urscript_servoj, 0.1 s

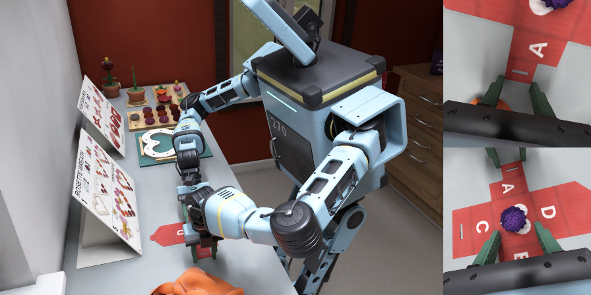R joints 71 39 -86 108 67 -47 -15, 402 -44 17, 9 57 -81, 99 -14 0, 62. L joints 86 30 -95 98 70 -77 -27, 439 118 12, 0 0 -100, -99 14 0, 47. Torso joints 483. Base. Camera 702 914 860, -33 -81 -49, -92 39 -2
servoj([1.2418, 0.6845, -1.5079, 1.8913, 1.1746, -0.8141, -0.2654]) # right
rq_move(112) # right
servoj([1.4933, 0.5184, -1.6666, 1.7065, 1.2250, -1.3516, -0.4706]) # left
rq_move(146) # left
set_torso([0.483])
set_base([0.000, 0.000, 0.0000])

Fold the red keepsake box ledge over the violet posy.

servoj([1.2399, 0.6795, -1.5131, 1.8874, 1.1621, -0.8186, -0.2585]) # right
rq_move(111) # right
servoj([1.4972, 0.5170, -1.6689, 1.7088, 1.2208, -1.3585, -0.4655]) # left
rq_move(155) # left
set_base([0.000, 0.000, 0.0001])
